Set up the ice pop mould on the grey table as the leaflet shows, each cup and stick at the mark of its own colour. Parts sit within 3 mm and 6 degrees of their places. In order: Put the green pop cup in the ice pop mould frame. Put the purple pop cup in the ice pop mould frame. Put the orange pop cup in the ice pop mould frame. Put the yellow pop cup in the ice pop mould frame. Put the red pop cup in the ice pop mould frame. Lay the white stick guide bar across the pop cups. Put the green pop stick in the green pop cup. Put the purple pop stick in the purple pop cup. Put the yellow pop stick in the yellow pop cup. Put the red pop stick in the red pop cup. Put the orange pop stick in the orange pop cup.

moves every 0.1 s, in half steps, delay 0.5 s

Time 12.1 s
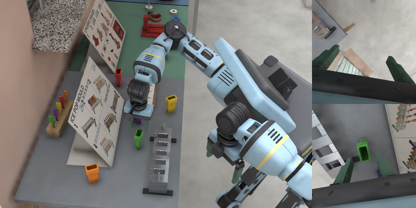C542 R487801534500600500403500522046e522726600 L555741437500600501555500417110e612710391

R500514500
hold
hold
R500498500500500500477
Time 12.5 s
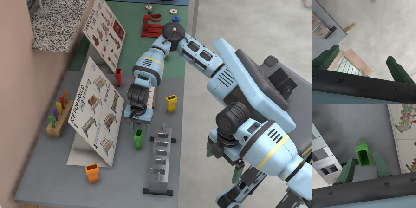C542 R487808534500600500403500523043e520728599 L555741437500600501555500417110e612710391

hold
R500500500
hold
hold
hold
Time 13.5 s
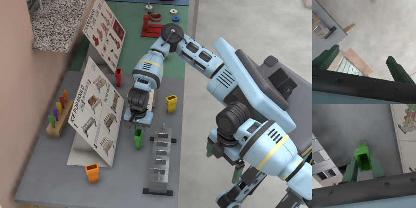C542 R487812534500600500403500523028e519729598 L555741437500600501555500417110e612710391

R521444480500532500500
R521460478500534498500
R519468477500536500500
R521476478500536500500
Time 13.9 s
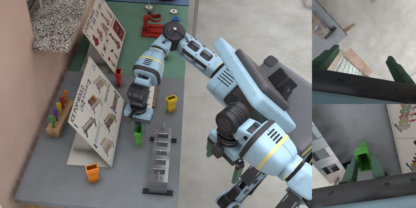C542 R487804533500600500403500526028e521727599 L555741437500600501555500417110e612710391

R521480478500536500500
R521484478498536500500
R521486478498536500500
R521488480500534500500
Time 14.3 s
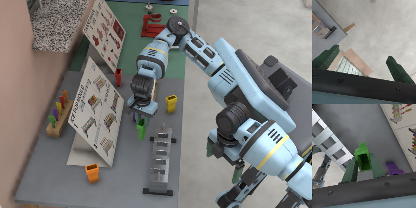C542 R492791529500600500412500548028e524720598 L555741437500600501555500417110e612710391

R521490480500534500500
R519492477500536500500
R519492477498536500500
R521492478498536500500
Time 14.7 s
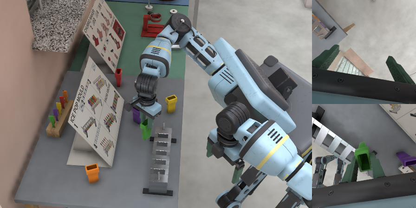C542 R496786524500600500428500570028e525714595 L555741437500600501555500417110e612710391

R521494480500536500500
R521494480500536500500
R521494478500534500500e502484480
R521496478500534500500e497494485
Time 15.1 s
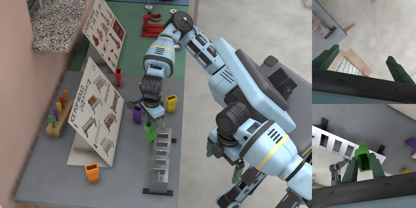C542 R501784520500600500450500586028e526709590 L555741437500600501555500417110e612710391

R521500480498534500500e495500487
R518510481498532500500e493500484
R516520483500528500500e487506485
R508528489500518500500e479518492
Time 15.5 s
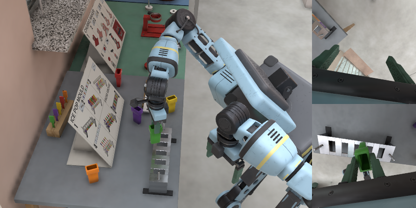C542 R504783516500600500472500596028e527704586 L555741437500600501555500417110e612710391

R503528495e482518496
R500518500
hold
R500498500500500500500
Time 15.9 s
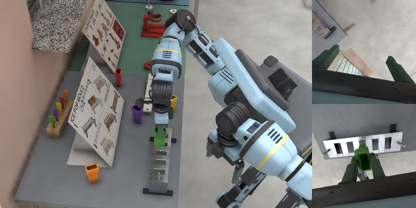C542 R509783511500600500500500600028e526703582 L555741437500600501555500417110e612710391

hold
R500502500
R500508500
R502516502500502500500
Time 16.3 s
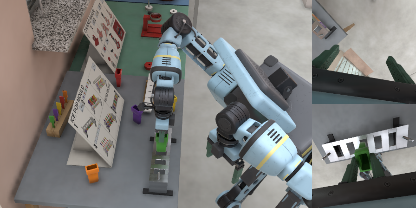C542 R511788509500600500508500600028e523706581 L555741437500600501555500417110e612710391

R502520502
R500524502
R500526500
R500530500
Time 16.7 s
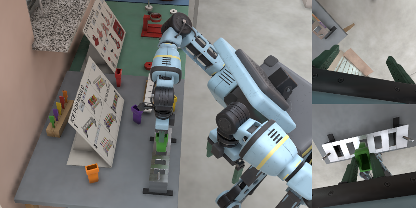C542 R511788509500600500508500600028e523706581 L555741437500600501555500417110e612710391

R500540500
R500550500e477526491
R500550500e474538497
R498544500e478530495
